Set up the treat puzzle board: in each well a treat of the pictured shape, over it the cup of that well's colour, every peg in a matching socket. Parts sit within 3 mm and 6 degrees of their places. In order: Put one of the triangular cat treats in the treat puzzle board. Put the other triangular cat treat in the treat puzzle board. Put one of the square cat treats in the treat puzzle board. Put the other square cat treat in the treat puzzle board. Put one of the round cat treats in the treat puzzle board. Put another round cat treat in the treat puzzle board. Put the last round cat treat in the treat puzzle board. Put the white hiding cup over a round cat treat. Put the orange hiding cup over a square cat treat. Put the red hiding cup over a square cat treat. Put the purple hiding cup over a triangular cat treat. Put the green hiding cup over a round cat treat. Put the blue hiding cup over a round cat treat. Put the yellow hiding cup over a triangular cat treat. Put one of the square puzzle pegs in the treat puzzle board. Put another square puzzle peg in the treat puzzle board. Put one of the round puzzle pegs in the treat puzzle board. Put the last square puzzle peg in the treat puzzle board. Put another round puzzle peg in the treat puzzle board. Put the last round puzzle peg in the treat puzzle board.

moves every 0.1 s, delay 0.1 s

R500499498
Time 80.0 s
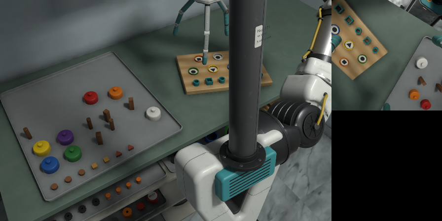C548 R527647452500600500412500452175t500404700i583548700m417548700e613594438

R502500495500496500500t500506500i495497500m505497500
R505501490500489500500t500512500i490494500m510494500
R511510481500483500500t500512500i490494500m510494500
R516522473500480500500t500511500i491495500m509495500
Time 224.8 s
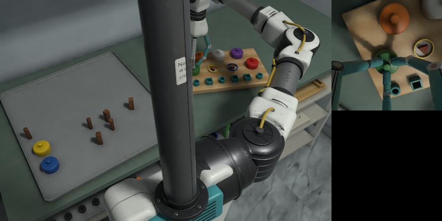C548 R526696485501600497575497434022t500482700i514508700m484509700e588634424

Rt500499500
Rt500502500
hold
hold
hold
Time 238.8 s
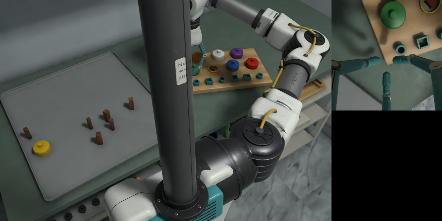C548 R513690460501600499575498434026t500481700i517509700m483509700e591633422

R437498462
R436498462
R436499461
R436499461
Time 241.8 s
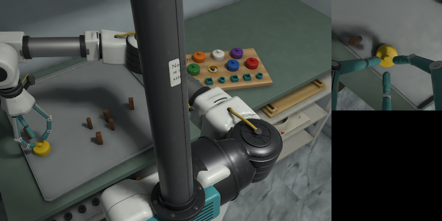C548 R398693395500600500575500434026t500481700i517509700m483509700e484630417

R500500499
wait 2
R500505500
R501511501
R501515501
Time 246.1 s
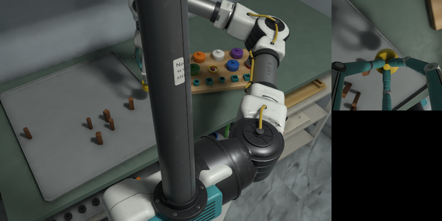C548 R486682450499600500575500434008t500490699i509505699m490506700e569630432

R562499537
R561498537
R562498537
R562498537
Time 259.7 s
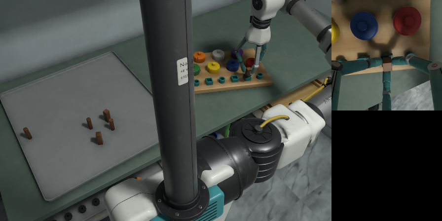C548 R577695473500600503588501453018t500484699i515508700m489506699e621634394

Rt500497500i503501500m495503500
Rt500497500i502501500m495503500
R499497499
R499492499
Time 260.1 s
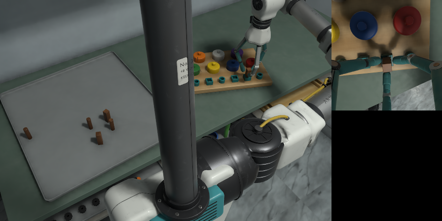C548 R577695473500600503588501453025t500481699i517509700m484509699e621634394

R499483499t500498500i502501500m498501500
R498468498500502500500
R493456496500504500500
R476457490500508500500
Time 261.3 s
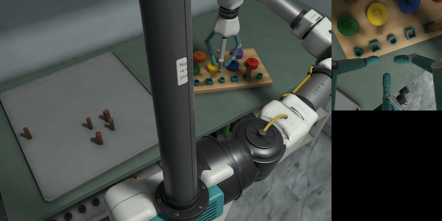C548 R541679460501600502572501431031t500478699i519511700m481511699e608630409

R429499473500514500500
R429499472500513500500
R430499472499513501500
R430499472499513501500e453496529
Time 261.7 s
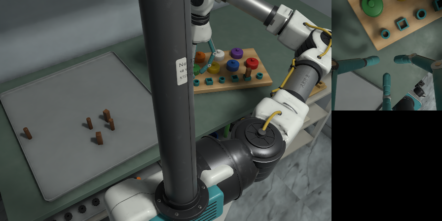C548 R518679452501600502561501421031t500478699i519511700m481511699e595630420

R430499472499514501500e451494527
R429499473500514501500
R429499473500514501500
R430499473500514501500
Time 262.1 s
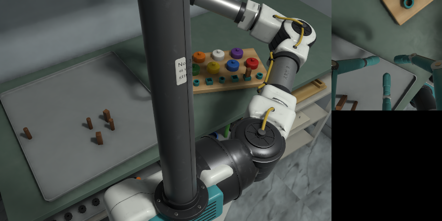C548 R495679443500600501548501412031t500478699i519511700m481511699e577627429

R430499472499514500500
R430502472499513500500
R430505472500513501500
R432510473500513501500
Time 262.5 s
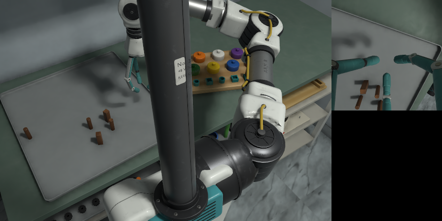C548 R473679435501600500534500406031t500478699i519511700m481511699e556626434

R435515474500514501500e441502504
R444521478500513501500
R456525483500511501500
R472524488500508501500
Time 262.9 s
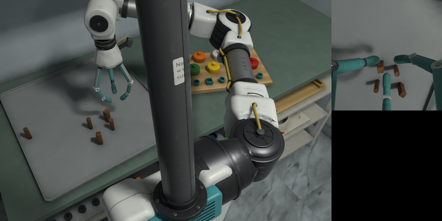C548 R455684429501600500522500402031t500478699i519511700m481511699e541627435

R485519493500506501500
R494511496
hold
hold
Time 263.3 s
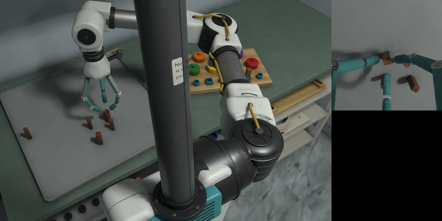C548 R447691426500600500513500401031t500478699i519511700m481511699e535630435

R500500499
hold
hold
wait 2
R500504499
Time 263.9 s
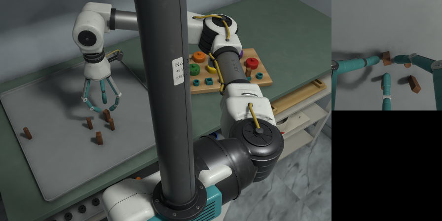C548 R447691426500600500513500401031t500478699i519511700m481511699e535630436

R500510499
R500516499
R499518499
R499515499
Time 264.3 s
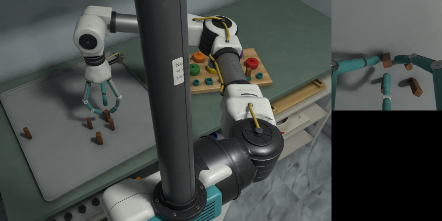C548 R447695426500600500513500401031t500478699i519511700m481511699e535631436

R499511499t500502500i497499500m502499500
R499506499t500504500i495497500m504498500
R500503499t500504500
Rt500504500i495497500m504498500
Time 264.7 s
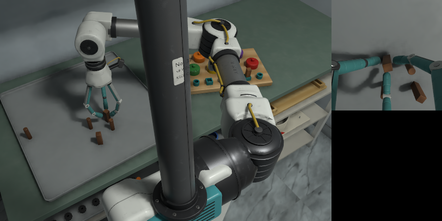C548 R447699426500600500513500401023t500482699i515508700m484509699e535634436

Rt500504500i495497500m504498500
Rt500504500i495497500m504498500
Rt500504500i495497499m504498500
Rt500502499i495498498m503498499
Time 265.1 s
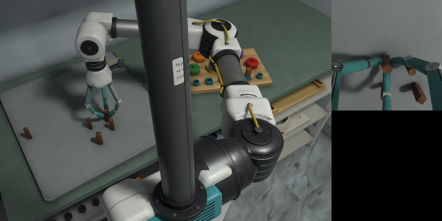C548 R447699426500600500513500401016t500485700i512506700m487508700e535634436

Rt500503499i495497498m504497498
Ri496498498
Rm505497498
Ri497499499
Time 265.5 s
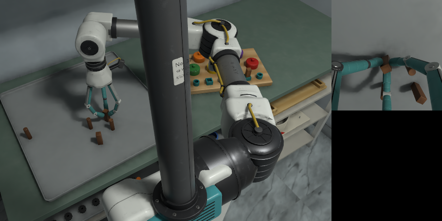C548 R447699426500600500513500401014t500485699i510505699m487508699e535634436

R500500499
hold
hold
R501492499
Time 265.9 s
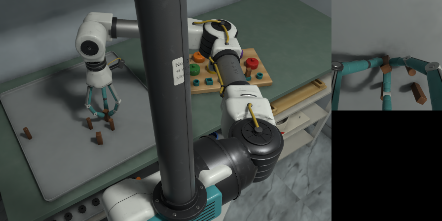C548 R447699426500600500513500401014t500485699i510505699m487508699e536634436

R503484500i497500499m503496498
R514472504501503499500
R527464508501506499500
R543464514502510499500
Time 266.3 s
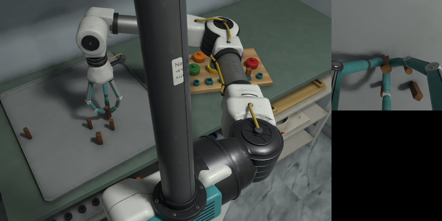C548 R451692428500600501511500401015t500485699i510506699m486507699e539631436

R555468519502513499500
R563476522503515499500
R567483524503516499500
R569490524503516498500e565496488
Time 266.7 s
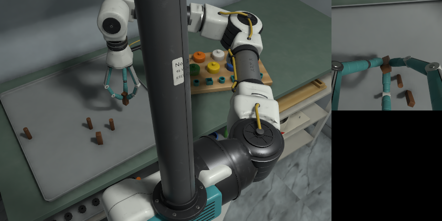C548 R467684434501600503498503400015t500485699i510506699m486507699e551628435

R570494524503516498500
R570497524503517498500
R570498524503517499500
R570498524504517499500
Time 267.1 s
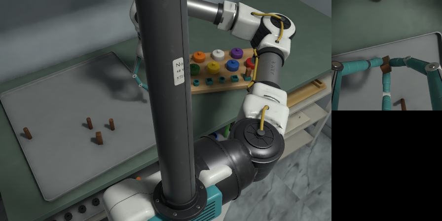C548 R490683442503600506480506402015t500485699i510506699m486507699e572627430

R570499525504516499500t500503499i499499500m505498499
R570499525504516499500
R570499525504517499500
R570498524504517499500e548502466
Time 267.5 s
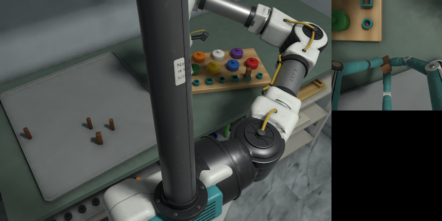C548 R516683452505599510460511409015t500486699i511506700m487508699e595629419

R570498524504517499500
R570499524504516500500
R570501524504516500500i497499499m504496498
R570503524504516500500
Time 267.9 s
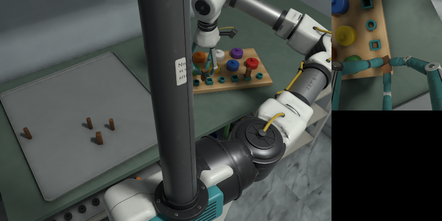C548 R538683460506599512444514418015t500486699i511506700m487508699e609630408

R567505524504516500500
R560508521504515500500
R550511517504513500500
R535512511503510500500
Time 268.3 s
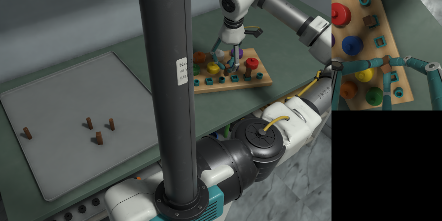C548 R557685467508599515432516428015t500486699i511506700m487508699e616632400

R521512506503507500500i497500499m503496499
R509508502502504500500
hold
hold
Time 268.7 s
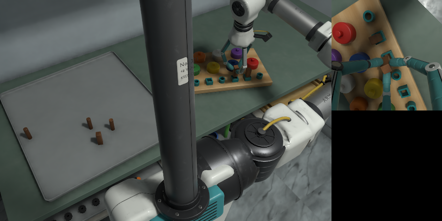C548 R564689470509598516427518434015t500486699i510506699m487507699e620633395

hold
hold
R500499499500498501500
R501499499500496502500
R501500499500496503500
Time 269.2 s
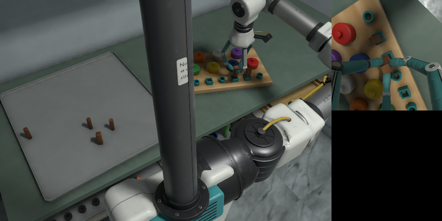C548 R564689470508598517428517433015t500486699i510506699m487507699e620633395

R500502499
R499502497
R498502497499500501500i499498499
R500501499496500503500
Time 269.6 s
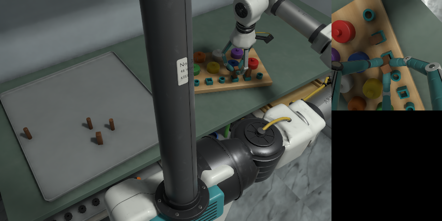C548 R564690470506598517429516431015t500486699i510506699m487507699e621633394

R502502503491500507500
R504504506489500508500
R505506506489500508500
R504507504493500506500
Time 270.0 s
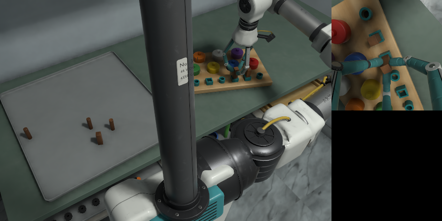C548 R564692470499600508428505431015t500485699i510505699m487507699e620633395

R502506501
Ri498500500m505496498
R500501499
hold
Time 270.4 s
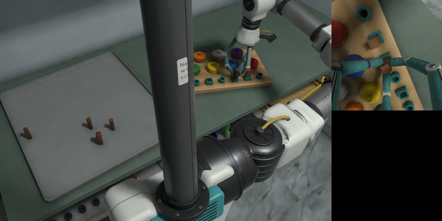C548 R565694471495600503428499431015t500485699i510506699m487507699e619633396

hold
hold
R499499499t500502499m503497499
R499500499t500501500i499500500m501499500
Rt500499500i501500500m499500500
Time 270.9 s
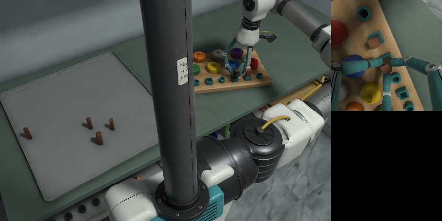C548 R565694471495600503428499431015t500485699i510506699m487507699e619633396

Rt500499500i501501500m499501500
Rt500498500i502501500m498501500
Rt500497500i503502500m498501500
Rt500496500i504502500m497502500
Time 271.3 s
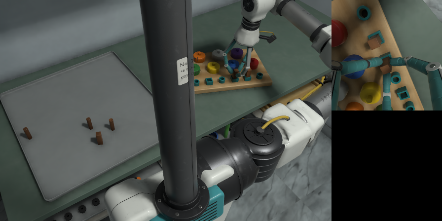C548 R565694471495600503428499431018t500484699i511507699m485509700e619634396

Ri505503500m498501500
R500497498
R500491498
R498483497
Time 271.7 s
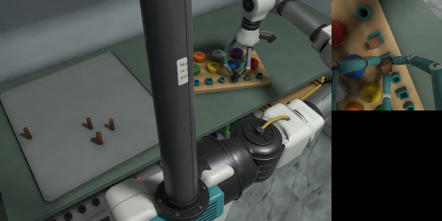C548 R565694471495600503428499431026t500480699i517510700m483510700e619634396

R488473493500499499500
R475466487500497499500i499500500m501500500
R458469479500495499500t500501500
R445478472500494499500
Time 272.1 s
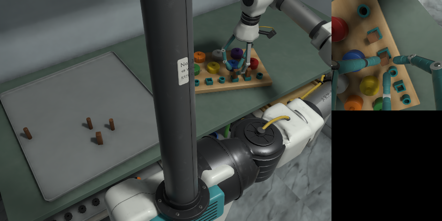C548 R562688469495600503429499430027t500480699i517510700m483510700e618633397

R436487467499493499500e482495522
R432494465499493499500e480494523
R431496464499493499500
R431498464499493499500
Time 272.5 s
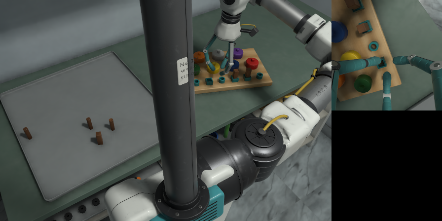C548 R541683459497600503435500424025t500481699i516510699m484510700e611631406

R431499464499493499500
R431499464499493500500
R431499464500492500500
R430499464500492500500e455494531
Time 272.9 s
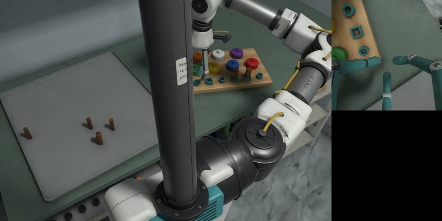C548 R519682448498600502441500419025t500481699i516510699m484510700e599629417

R430499464499492500500
R431499464499493499500
R431499464499493499500
R431499464500493499500
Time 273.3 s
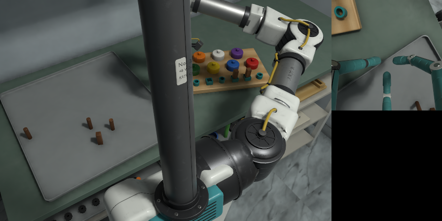C548 R496682437499600501448500415025t500481699i516510699m484510700e581627427

R431500465500493500500
R431502465499493500500e434496518
R432505465499493500500e433498514
R434508466499492500500e434497509
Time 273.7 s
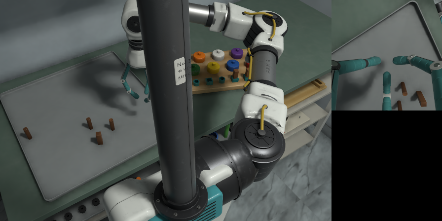C548 R477683428500600501454501411025t500481699i516510699m484510700e564626433

R442513469500493500500e442503506
R452516474500494500500e452506503
R468517482500495500500
R481515490
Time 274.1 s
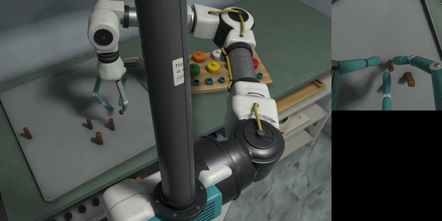C548 R456688418501600500462500408025t500481699i516510699m484510700e540626436

R492510494
hold
hold
hold
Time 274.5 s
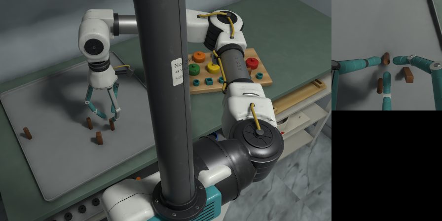C548 R453691416501600500463500407025t500481699i516510699m484510700e538627436

hold
R499505499
R499511499
R499517499
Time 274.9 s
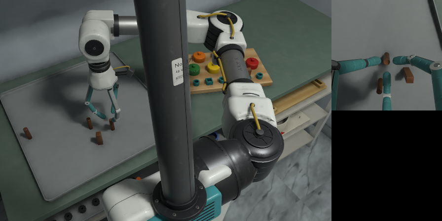C548 R453692416500600500463500407025t500481699i516510699m484510700e538628436

R499518499
R500515498
R500511498t500502500i498498500m502498500
Rt500504500i496497500m504497500
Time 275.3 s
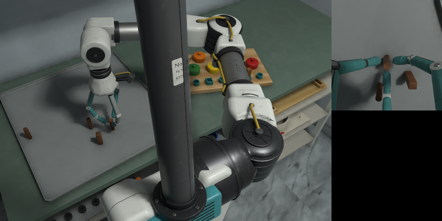C548 R453698416500600500463500407024t500481699i516510699m484510700e538631436

R499503499t500504500i496497500m504497500
Rt500504500i496497500m504498500
Rt500504500i496498500m504498500
Rt500504500i496498500m504498500
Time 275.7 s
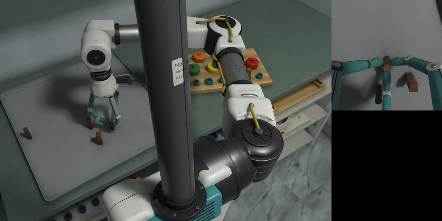C548 R452699416500600500463500407013t500487699i511506700m489506700e538632436

Rt500504500i495498500m505497500
Rt500502499i496498498m504498498
Rt500504498i493496497m507496497
R500498499
R501493499i494497498m506497498
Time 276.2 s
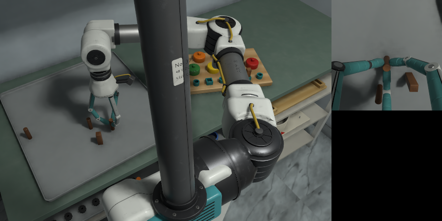C548 R452699416500600500463500407010t500488699i510506700m490506700e538632436

R502484500
R509471503501499500500
R519460507501497500500
R534456512501496499500
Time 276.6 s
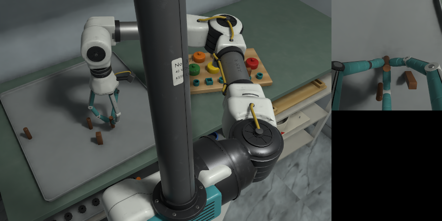C548 R453695417500600500464500407010t500488699i510506700m490506700e539630436

R546457517502495499500
R556466521502494499500
R562474524502493499500
R565484526502493498500e566498487
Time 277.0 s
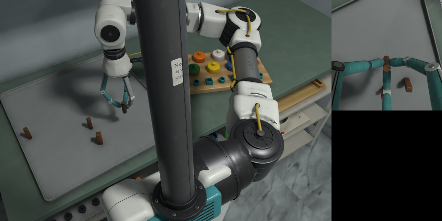C548 R469681423500600502469502405010t500488699i510506700m490506700e557624434

R567490527503493498500e568499482
R567494527503493498500
R568497526503493498500
R568498526502493498500
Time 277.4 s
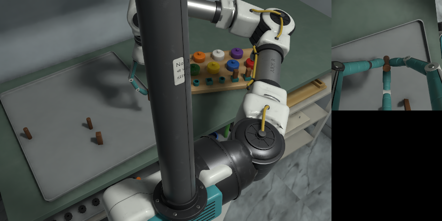C548 R490678432501600505477505403010t500488699i510506700m490506700e579624428

R568499527502493498500
R568499527502493498500
R568499527503493498500
R568499527503493498500
